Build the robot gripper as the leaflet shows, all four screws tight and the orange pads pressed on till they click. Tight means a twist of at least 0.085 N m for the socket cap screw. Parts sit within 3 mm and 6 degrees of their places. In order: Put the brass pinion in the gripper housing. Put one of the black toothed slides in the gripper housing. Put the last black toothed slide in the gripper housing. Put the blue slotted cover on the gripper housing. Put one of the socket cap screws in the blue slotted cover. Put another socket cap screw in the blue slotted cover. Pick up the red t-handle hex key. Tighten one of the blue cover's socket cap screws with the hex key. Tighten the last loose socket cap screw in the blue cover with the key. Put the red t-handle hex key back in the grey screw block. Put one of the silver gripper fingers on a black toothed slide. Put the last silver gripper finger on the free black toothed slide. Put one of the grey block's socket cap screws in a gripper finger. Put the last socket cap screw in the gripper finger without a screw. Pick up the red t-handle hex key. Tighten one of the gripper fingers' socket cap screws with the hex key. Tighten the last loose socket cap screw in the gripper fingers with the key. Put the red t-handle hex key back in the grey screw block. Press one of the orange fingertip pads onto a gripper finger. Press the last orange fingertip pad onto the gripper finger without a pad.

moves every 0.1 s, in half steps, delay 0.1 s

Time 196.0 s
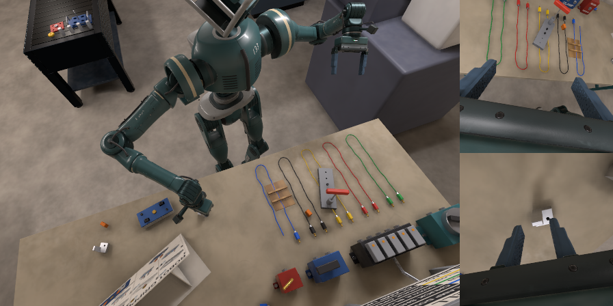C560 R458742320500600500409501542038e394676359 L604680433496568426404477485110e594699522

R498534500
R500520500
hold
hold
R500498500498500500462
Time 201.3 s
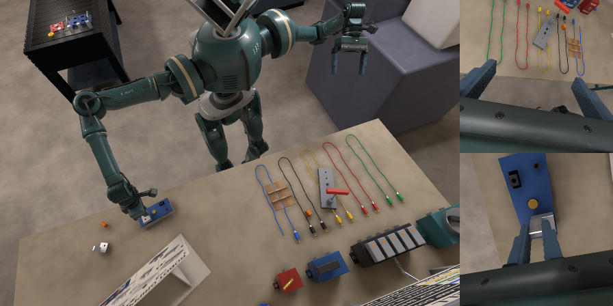C560 R401741321502600499550499413017e375653384 L604680433496567426404477485110e595699522

hold
hold
hold
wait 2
R502502500500500500514
R502502500500500500509
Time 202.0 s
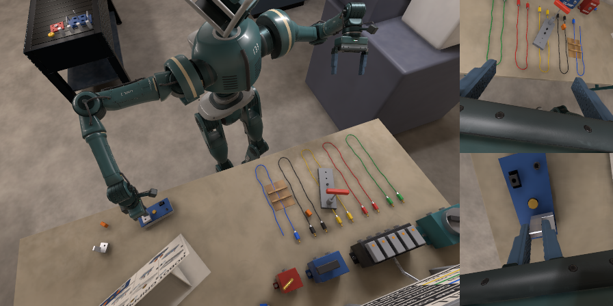C560 R401741321502600500550499413017e375653384 L604680433496568426404477485110e595699522

hold
hold
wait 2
R498478500
R498458500500502500500
R497446497501510498500
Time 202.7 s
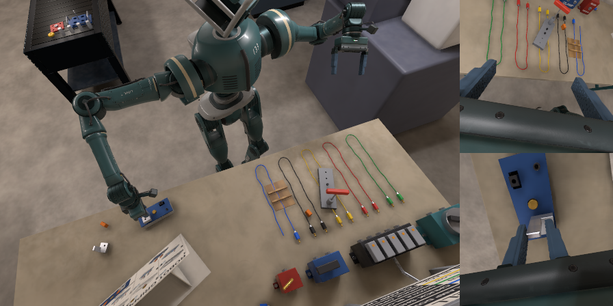C560 R401740321502600500550499413026e375653384 L604680433496568426404477485110e595699522

R492450492501524496500
R481464482500552492500
R471478474501578489500
R464484470501594485500
R463486466499600486505
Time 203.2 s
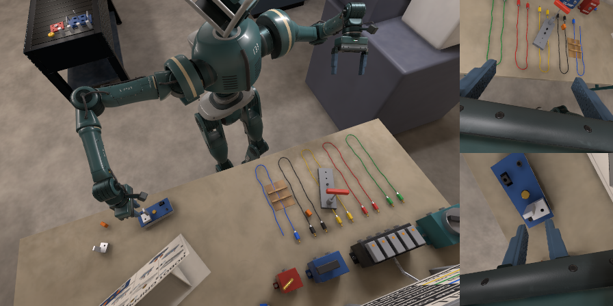C560 R398729317507600499517498402026e374651387 L604680433496568426404477485110e595699522

R460488464495602487500e497502505
R460490463493600489500
R458494463489600490500
R456496463488600493500
R456498463486600495500
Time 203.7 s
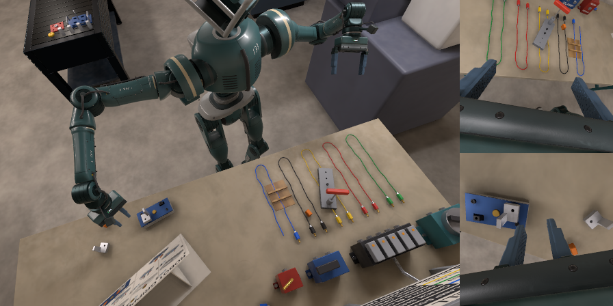C560 R387726308512598486433497426031e374650388 L604680433496568426404477485110e595699522

R456498463485600498504
R456500463485598498500e504496493
R455500466484598496504e505504486
R455504466485598498500e507510480
R453508468486598501500
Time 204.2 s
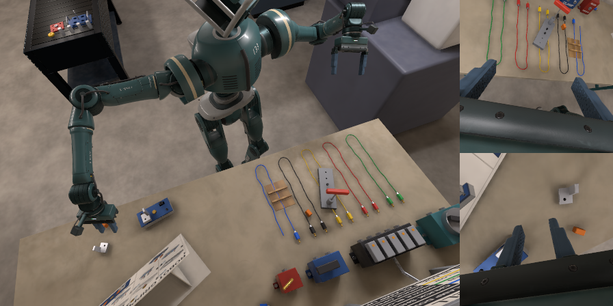C560 R376726298495595470400496506037e375649386 L604680433496568426404477485110e595699522

R454516470486598503500
R452524473487598505500
R454530474490596509500
R455534478492594510504
R458538479492590510500
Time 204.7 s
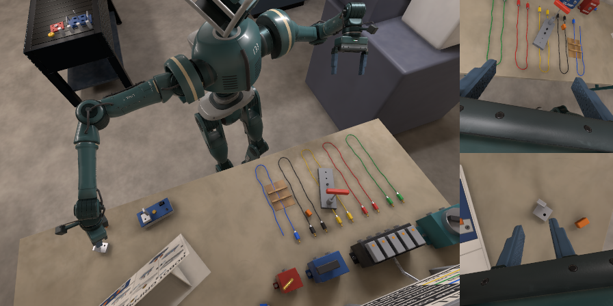C560 R364731291466591477441498581037e379657375 L604680433496568426404477485110e595699522

R463538482495584512497
R472532488496566509500
R484524494498546507500
R491510498499524504500
hold
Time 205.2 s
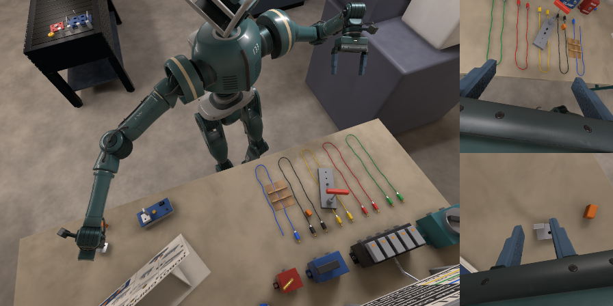C560 R355739287451587501502500600038e394677359 L604680433496568426404477485110e595699522

hold
hold
hold
hold
R498514500500502500500
R497528503
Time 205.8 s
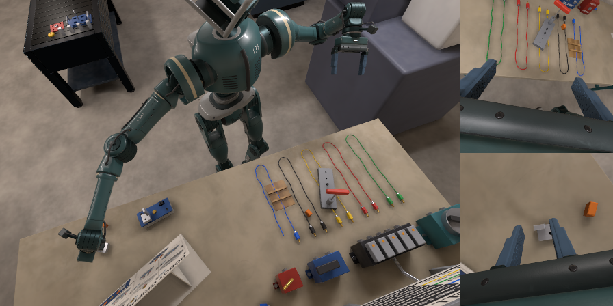C560 R355740286451587503505500600038e396678358 L604680433496568426404477485110e595699522

R499534502500502500500
R497530503
R496526501
R496522501
R498512500
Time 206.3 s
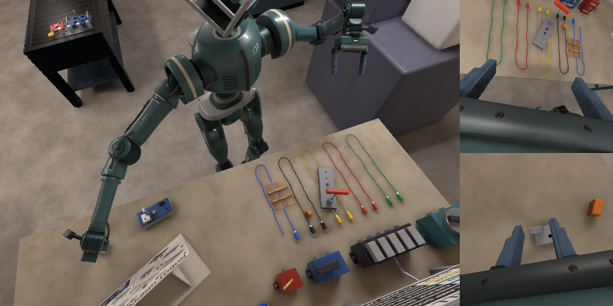C560 R354747287451587503507500600038e399681356 L604680433496568426404477485110e595699522

R498504500
hold
R500500500500500500462
hold
hold
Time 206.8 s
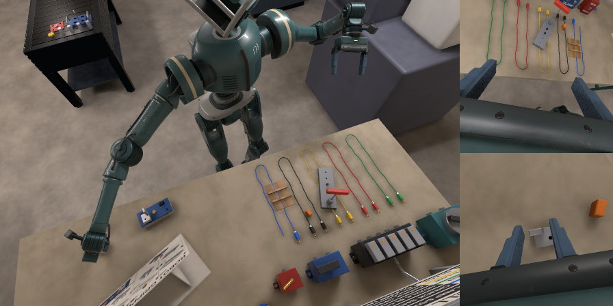C560 R353749287451587503507500600035e400682356 L604680433496568426404477485110e595699522

hold
hold
hold
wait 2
R500480500
R502458501
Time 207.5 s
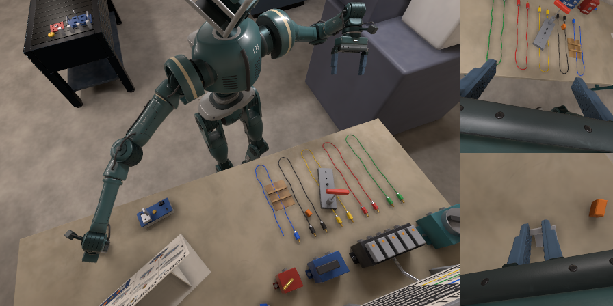C560 R353749287451587503507500600017e400682356 L604680433496568426404477485110e595699522

R510438506500498500500
R522426513500494500500
R530414521500492500500
R537402526500490500500
R540398527500488498500
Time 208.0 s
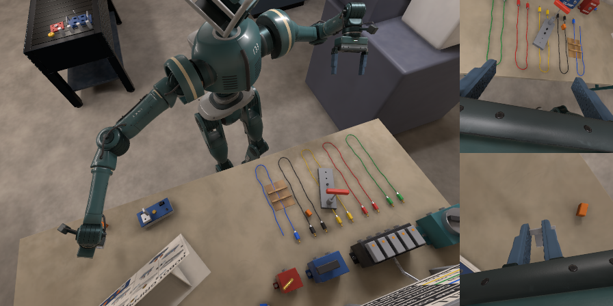C560 R357733290450587501503500600017e389672363 L604680433496568426404477485110e595699522

R544400528500488498500
R552406535502486500500
R562418542502482500500
R574440550500478500500e474464546
R584462556500476498500
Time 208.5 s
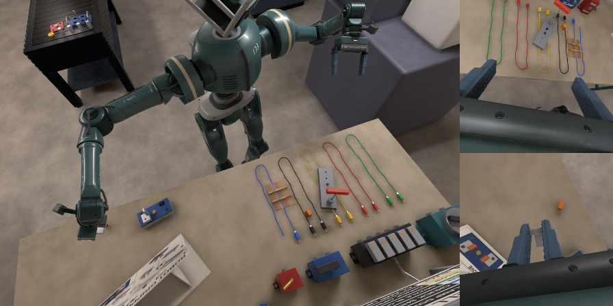C560 R370708298450587495490500599017e380658374 L604680433496568426404477485110e595699522

R591488560501474498500
R591510560502474500500
R588534557502474500500
R581552552501476498500
R571574546501480498500
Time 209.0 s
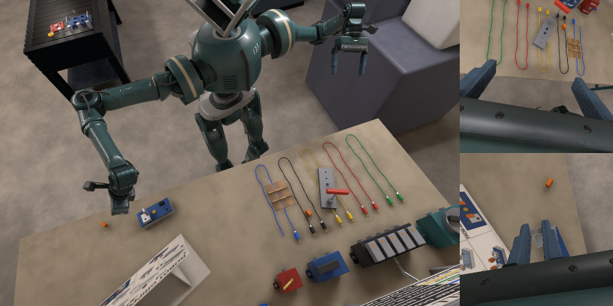C560 R392706313452586483468500595017e375651384 L604680433496568426404477485110e595699522

R561586540500484500500
R554590534500484500500
R548584529500486498500
R537566524501490498500
R525544517502492500500
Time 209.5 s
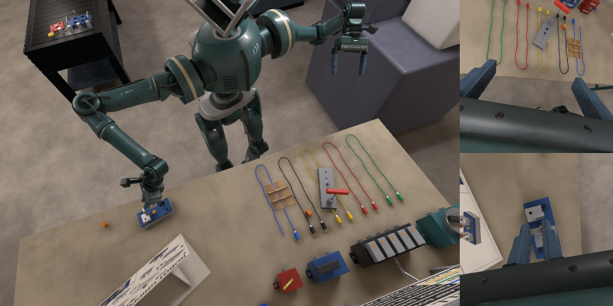C560 R407727324456587476453501588017e376653381 L604680433496568426404477485110e595699522

R512522507500496500500
hold
hold
hold
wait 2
R498504500
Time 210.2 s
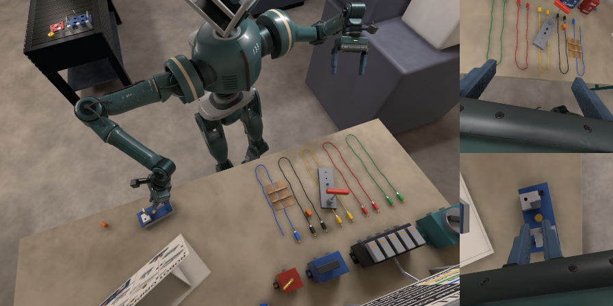C560 R411733326457587475451500587017e377654379 L604680433496568426404477485110e595699522

R498508500
R498512499
R500512498
R500510500
R500510500
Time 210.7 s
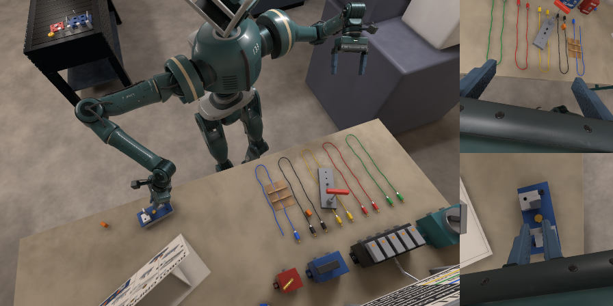C560 R411735326457587475451500587017e378655378 L604680433496568426404477485110e595699522

R500512500
R500512500
R500510500
R500510500
R500512500
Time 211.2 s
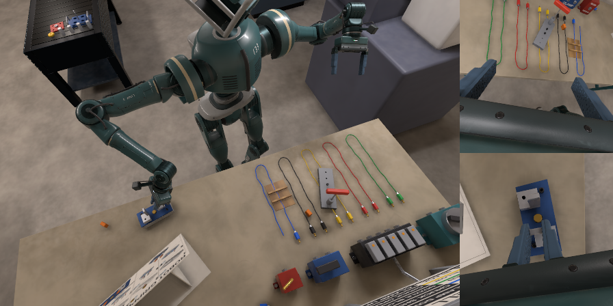C560 R410737326457587475451500587017e378656377 L604680433496568426404477485110e595699522

R500500500
hold
hold
hold
hold
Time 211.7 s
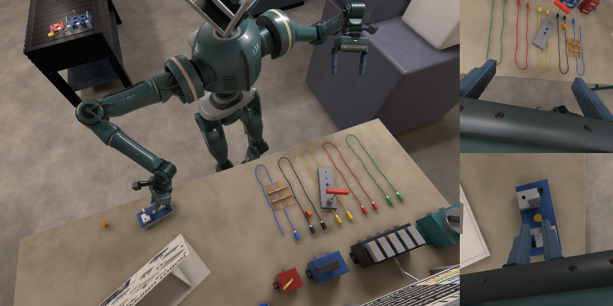C560 R410738326457587475451500587017e378656377 L604680433496568426404477485110e595699522

hold
R500500500
R500504500
R500508500
R500512500500500502500
R500512500
R500512500
